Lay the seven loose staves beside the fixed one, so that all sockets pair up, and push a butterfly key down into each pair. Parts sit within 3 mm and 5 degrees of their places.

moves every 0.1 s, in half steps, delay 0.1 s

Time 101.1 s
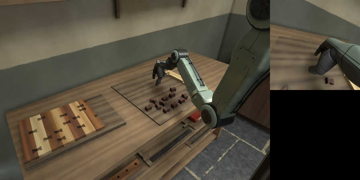C534 R535642487474597502487494599034t520520649i520593650m508552589r487549580e581617378

R585502554499552503500
R585502554500554504500
R585502554500554504500
R585502554502554503500
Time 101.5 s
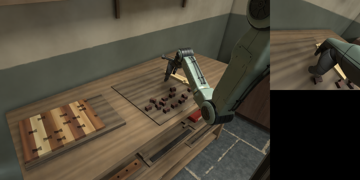C534 R554642499473596512528496596034t520520649i520593650m508552589r487549580e582616382

R585502554501554502500
R583502553502552503500
R577504552502550503500
R551514535501534502500
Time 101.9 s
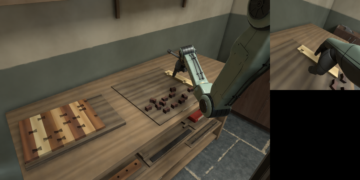C534 R573642511476594523564497577034t520520649i520593650m508552589r487549580e582614390

R525522518502516499500
R511524507501508497500
R506520503499506498500
R505512504500504500500
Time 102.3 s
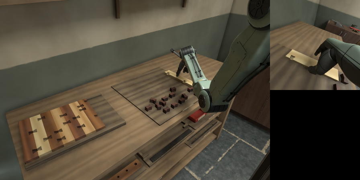C534 R581646516480594527576498565034t520519649i520593650m508552589r487549580e582613394

R504506502
hold
R500502500
hold
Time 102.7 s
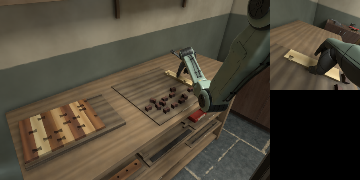C534 R582648517480594528577498564034t520519649i520593650m508552589r487549580e582613395

hold
hold
R499510498500502500500
R501520497
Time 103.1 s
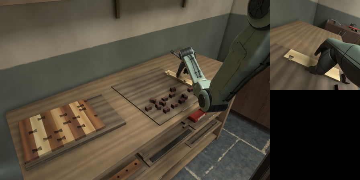C534 R582648517480594528577498563034t520519649i520593650m508552589r487549580e582613395

R501522497
R502520499
R502526499
R500528500
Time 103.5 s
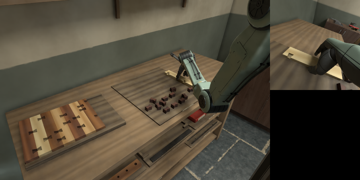C534 R582653517480594528578498563034t520519649i520593650m508552589r487549580e582613394

R500516500
R500506500
hold
Rt500502500i500499500
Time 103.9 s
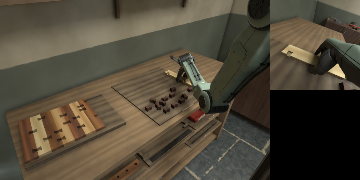C534 R582657517480594528578498563034t520519649i520593650m508552589r487549580e582613393

Rt500505500i500495500
hold
Rt500504500i500495500
Rt500501500i500499500
Rt500508499i501491499m500500499r500500498
Rt501517497i502483497m500500496r500500496
Rt502523495i503478495
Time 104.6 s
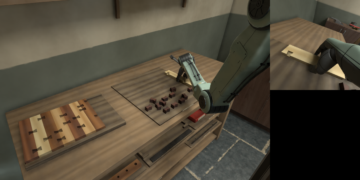C534 R582657517480594528578498563028t520523649i520589650m508552589r487549579e582613393

R500498500m500500496r500500496
R500490500t502524495i503477495m500500496r500500497
R500478500m500500496r500500497
R500466500m500500496r500501497
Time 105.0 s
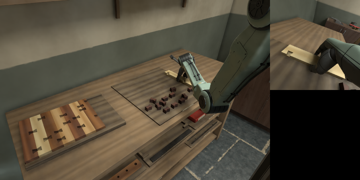C534 R582656517480594528578498563026t520524649i520587650m508552584r487549574e582613393

R500460500m500500496r500501497
R500466500
R500478500m500500497r500501497
R500488500
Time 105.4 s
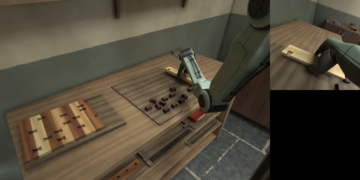C534 R582648517480594528578497563026t520525649i519587650m508552579r487550571e582613394

Rm500501498r500501497
hold
hold
R477484485
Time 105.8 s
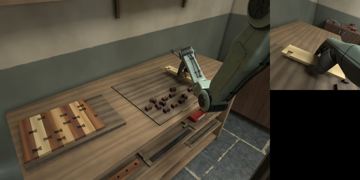C534 R582647517480594528578498563026t520525649i519587650m508553577r487551568e582613395

R451474468
R424482450500502500500
R405494438
R397500431500502500500
